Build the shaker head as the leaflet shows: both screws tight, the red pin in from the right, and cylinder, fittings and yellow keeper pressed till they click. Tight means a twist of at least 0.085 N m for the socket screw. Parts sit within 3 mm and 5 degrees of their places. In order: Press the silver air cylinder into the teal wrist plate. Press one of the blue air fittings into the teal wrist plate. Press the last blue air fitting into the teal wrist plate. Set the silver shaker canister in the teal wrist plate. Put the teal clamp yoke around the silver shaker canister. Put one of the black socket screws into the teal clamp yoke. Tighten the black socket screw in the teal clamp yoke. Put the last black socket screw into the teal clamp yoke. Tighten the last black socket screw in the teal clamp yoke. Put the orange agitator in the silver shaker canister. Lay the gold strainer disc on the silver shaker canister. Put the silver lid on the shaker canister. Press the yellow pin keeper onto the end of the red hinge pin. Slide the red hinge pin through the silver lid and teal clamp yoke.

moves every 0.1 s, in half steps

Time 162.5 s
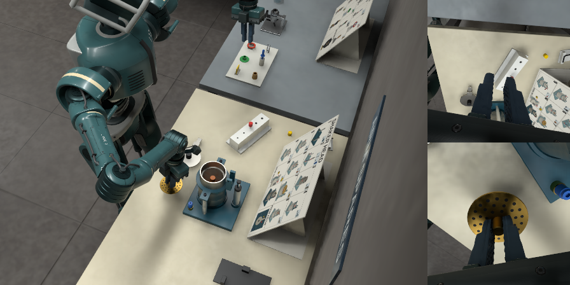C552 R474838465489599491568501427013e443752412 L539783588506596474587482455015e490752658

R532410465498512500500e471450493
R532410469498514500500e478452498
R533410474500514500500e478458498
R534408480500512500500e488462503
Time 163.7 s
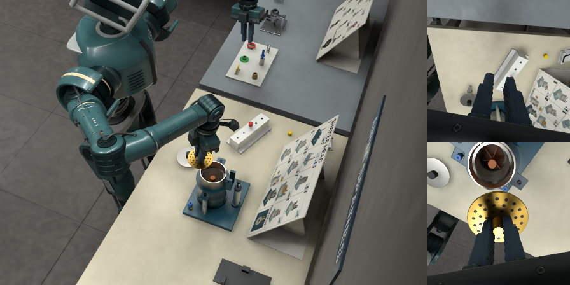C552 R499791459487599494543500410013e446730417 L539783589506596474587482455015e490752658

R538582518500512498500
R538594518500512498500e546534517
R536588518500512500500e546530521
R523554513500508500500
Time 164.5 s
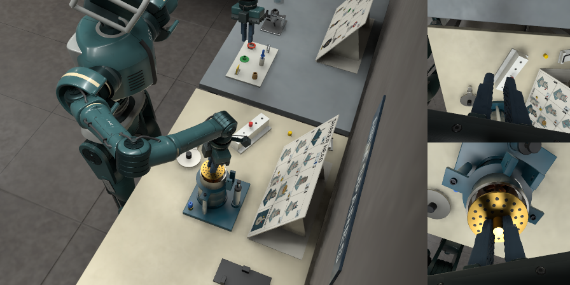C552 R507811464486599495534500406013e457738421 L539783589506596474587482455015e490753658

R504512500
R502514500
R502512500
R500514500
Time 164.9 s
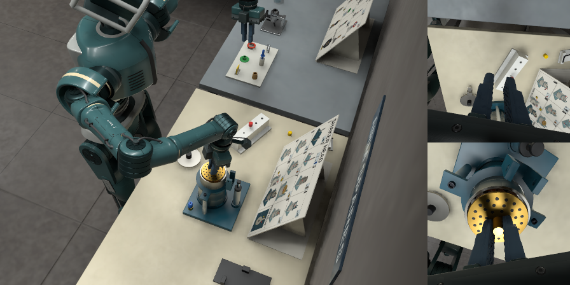C552 R508814464486599495534500406013e458739422 L539783589506596474587482455015e490753658

R500518500
R500526500
R500530500
R500526500
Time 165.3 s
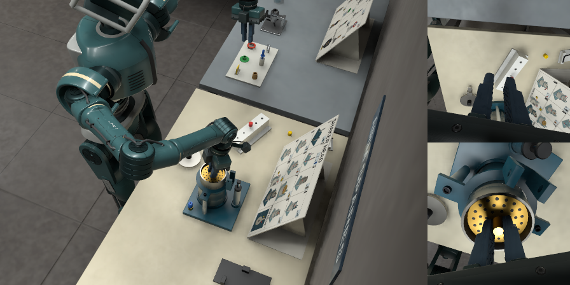C552 R508819464486599495534500406013e459742422 L539783589506596474587482455015e490753658

R500520500
R500510500
hold
R500502498
hold
R500502498498500500514
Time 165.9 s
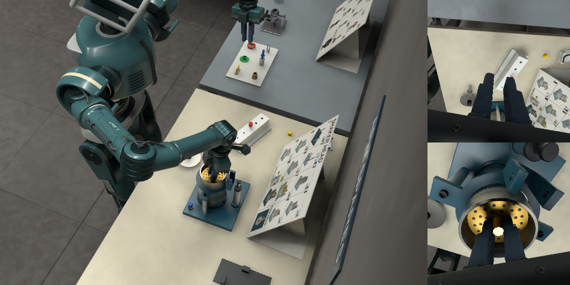C552 R508822464486599495534500406013e459743422 L539783589506596474587482455015e490752658

R500502498498500500512
hold
hold
R500496502
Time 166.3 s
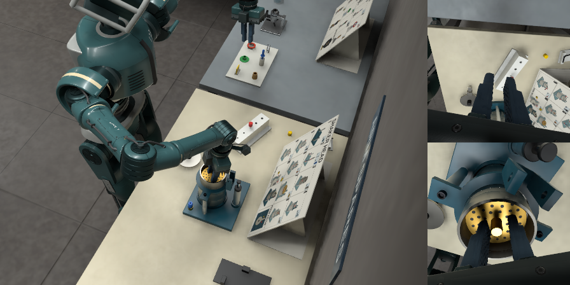C552 R508822464486599494534499406025e459743422 L539783589506596474587482455015e490753658

R500466502
R500438500
R500452500
hold
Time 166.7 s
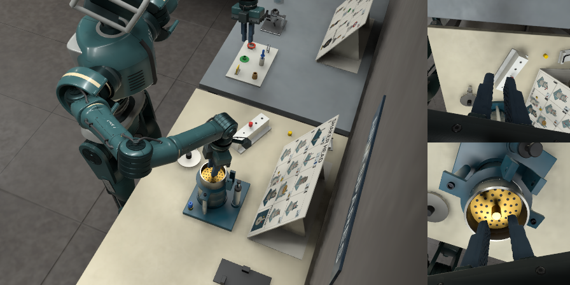C552 R508813464487599494534499406025e458739422 L539783589506596474587482455015e490753658

R500500500502500500500
R500500500
hold
R494496503500498500521
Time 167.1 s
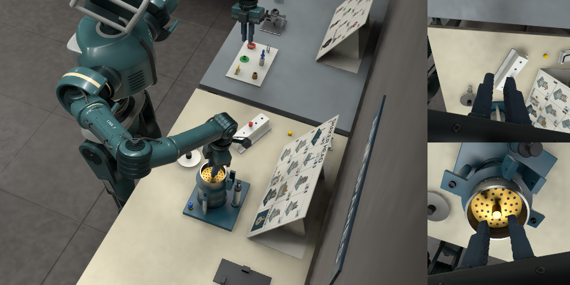C552 R508813464487599495534500406025e457740421 L539783589506596474587482455015e490753658

R470472513500490498500
R443450524502482496500
R432460533505478494500
R435492537504476496500e475492487
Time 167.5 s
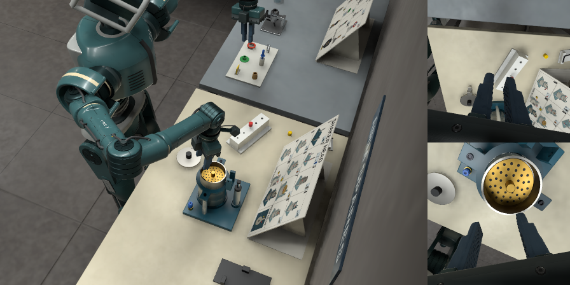C552 R498806468490599495544500410046e451736418 L539783589506596474587482455015e490752658

R445536540504476496500e493506493
R451566545504476496500e508522499
R456580549504476496500e525532509
R468580555504476496500
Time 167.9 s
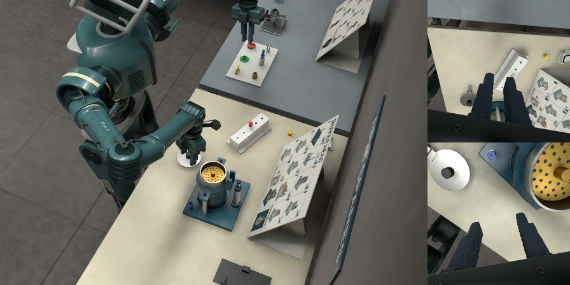C552 R487817477493600497560501420046e452740418 L539783589506596474587482455015e490753658

R481580562504476496500
R492580568504476496500
R502574571503476494500
R508570575503476494500
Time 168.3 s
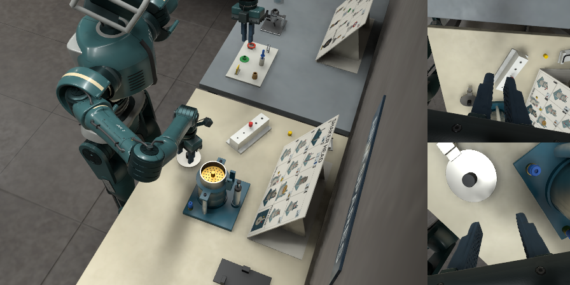C552 R485834492497600498573501432046e465750426 L539783589506596475587482455015e490753658

R517560582503476494500
R523548581503478494500
R518526554502486496500
hold
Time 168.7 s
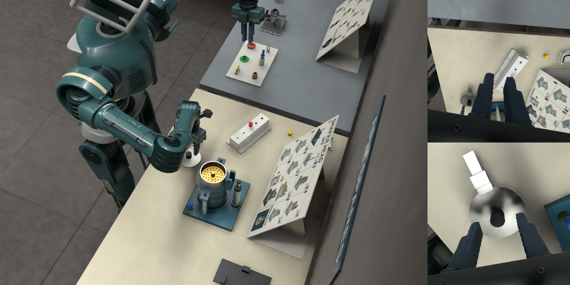C552 R488844507500600499583500444046e476758439 L539783589506596474587482455015e490753658

hold
hold
hold
hold
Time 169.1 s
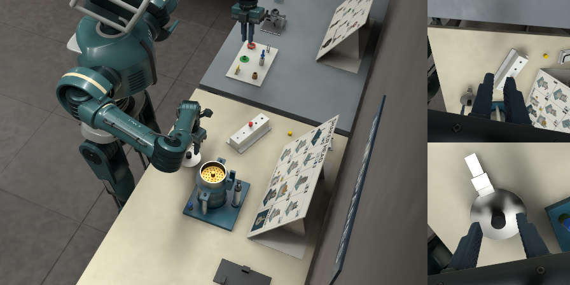C552 R488844507500600500583500444046e476758439 L539783589506596474587482455015e490753658

hold
R500500498
hold
hold
hold
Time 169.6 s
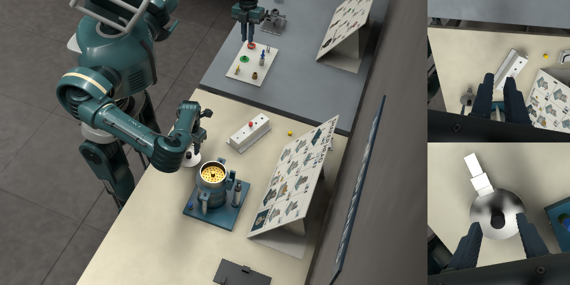C552 R488844507500600500583500444046e476758439 L539783589506596474587482455015e490753658

R496516500500500502500
R492534497500502504500e503514506
R492538497e502520504
R494532495e500516502
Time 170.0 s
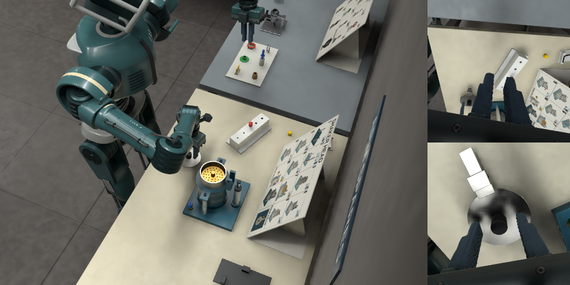C552 R487851507499600500582501443046e477761440 L539783589506596474587482455015e490752658

R496526496e498516500
R498518496e498512500
R498510498
hold
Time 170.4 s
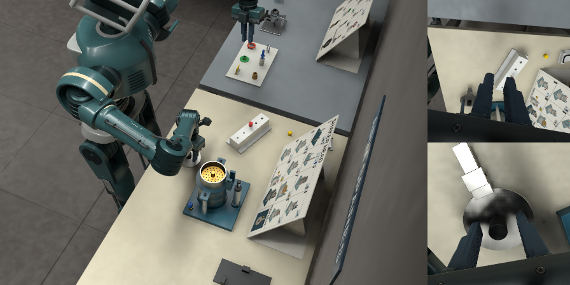C552 R487854506499600500582501443046e476764440 L539783589506596474587482455015e490752658

hold
R500500500500500500460
R500500500500500500460
R500500500500500500460
R500500500500500500463
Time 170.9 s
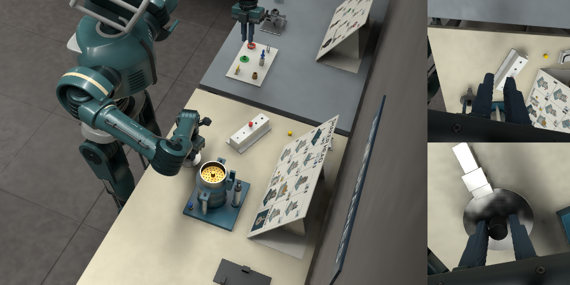C552 R487854506499600500582501443024e476764440 L539783589506596474587482455015e490752658

hold
R500500500
R500496500
R500480500
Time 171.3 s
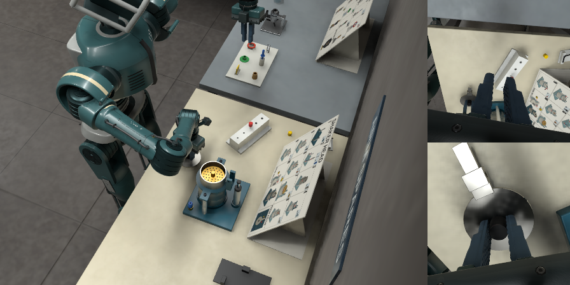C552 R486853506499600500582501443021e476764440 L539783589506596474587482455015e490752658

R500460500500502500500
R502440496500514500500
R505426491500528500500
R507420489500536500500
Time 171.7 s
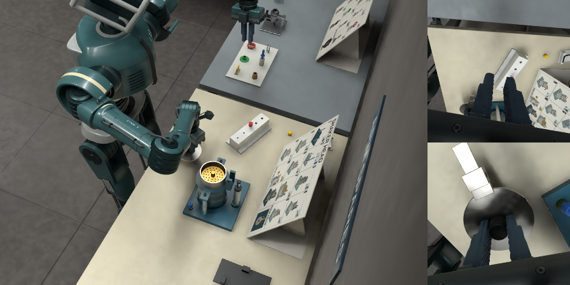C552 R487840505499600500574501432021e475757437 L539783589506596474587482455015e490752658

R508422487500538500500
R508422487500536500500e484448484
R505422489498536500500e485450488
R505420489498536500500e481454486
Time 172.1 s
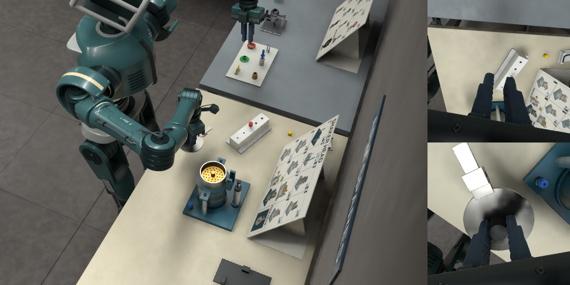C552 R489825502499600500555500416021e471747433 L539783589506596474587482455015e490752658

R505422489500536500500e479456488
R507422489500536498500
R507422489500536500500
R508424487500536500500
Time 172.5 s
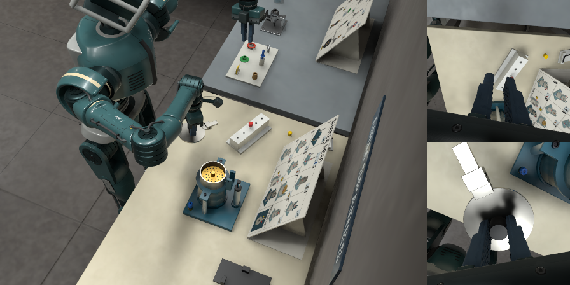C552 R490806499499600500527500404021e466737430 L539783589506596474587482455015e490752658

R508430483500536500500
R513448471500536500500
R521470460500536500500
R528496447498536500500
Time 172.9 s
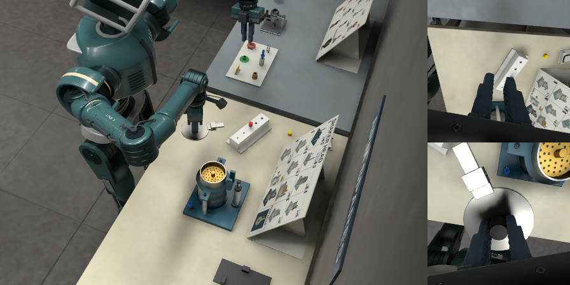C552 R494797492500600500500500400021e460732426 L539783589506596474587482455015e490752658

R535514438498536500500
R536522432500536500500
R536522432500536498500
R536520432500536498500
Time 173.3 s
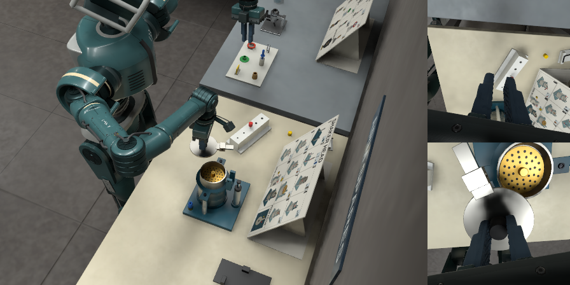C552 R501801478500600500473500404021e455736420 L539783589506596474587482455015e490752658

R534520433500536500500e478506483
R536520434498536500500e481506486
R533518437498534500500
R519512460498522500500
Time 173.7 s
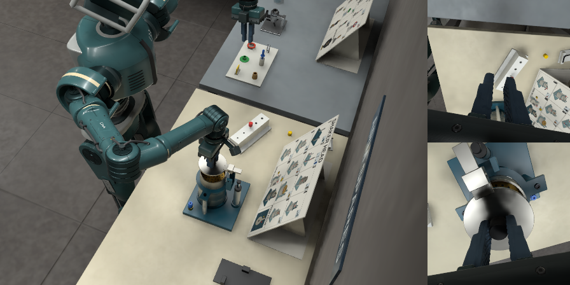C552 R509806464499600499450499414021e451738417 L539783589506596474587482455015e490752658

R506504487
R500498500
hold
hold
hold
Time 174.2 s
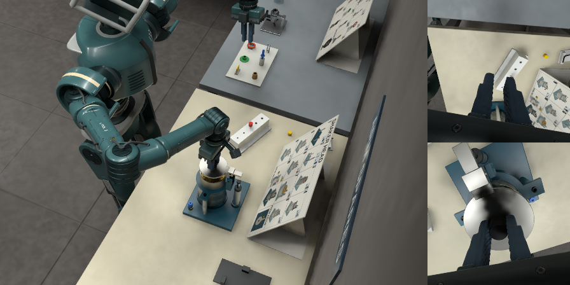C552 R509806464500600499449499414021e451739417 L539783589506596474587482455015e490752658

R502508502
R502516502
R502514502
hold
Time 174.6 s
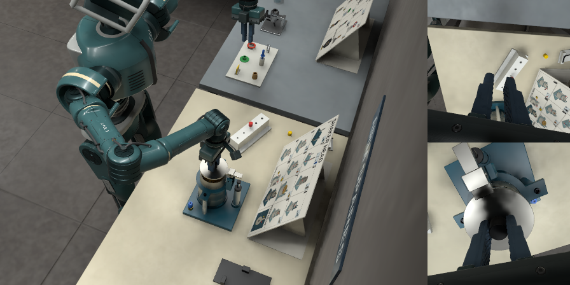C552 R509808464500600499449499414021e451740417 L539783589506596474587482455015e490752658

hold
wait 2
R498500498
R498504498500502500500
R498512500
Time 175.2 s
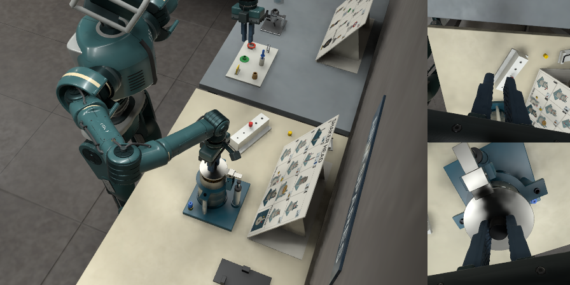C552 R509809464500600499448499414021e451740417 L539783589506596474587482455015e490752658

R500520500
R500524500
R500528500
R500522500
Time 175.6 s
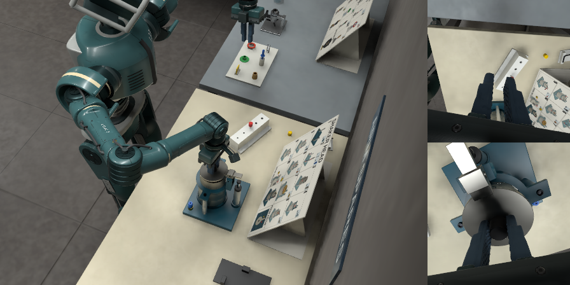C552 R509812464501600498448499414021e452742417 L539783589506596474587482455015e490752658

hold
R500516498
hold
R500514498
R500504498
R500494498
